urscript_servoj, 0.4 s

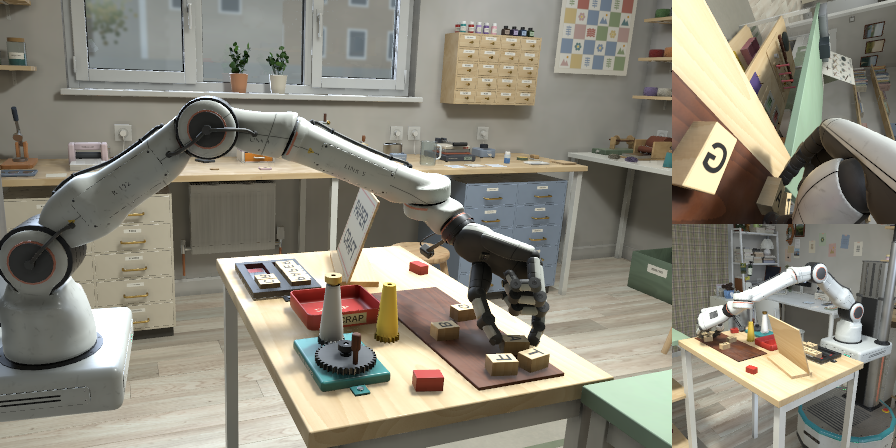R joints 6 46 66 -78 54 16, 819 -270 35, -18 -69 -70, 97 -26 0, 23, tips 21 35 176, 22 97 178, 9 61 105, -15 57 94, -30 56 85. Torso joints 346. Camera 283 -1052 435, 26 93 -24, 96 -26 3
servoj([0.1111, 0.7984, 1.1595, -1.3557, 0.9496, 0.2754])
rq_move(212)
set_thumb([0.021, 0.035, 0.176])
set_index([0.022, 0.097, 0.178])
set_middle([0.009, 0.061, 0.105])
set_ring([-0.015, 0.057, 0.094])
set_little([-0.030, 0.056, 0.085])
set_torso([0.346])

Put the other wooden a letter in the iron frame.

servoj([0.1123, 0.7970, 1.1564, -1.3524, 0.9508, 0.2689])
rq_move(245)
set_thumb([0.023, 0.053, 0.173])
set_index([0.024, 0.078, 0.174])
set_middle([0.009, 0.061, 0.101])
set_ring([-0.014, 0.057, 0.090])
set_little([-0.029, 0.056, 0.082])
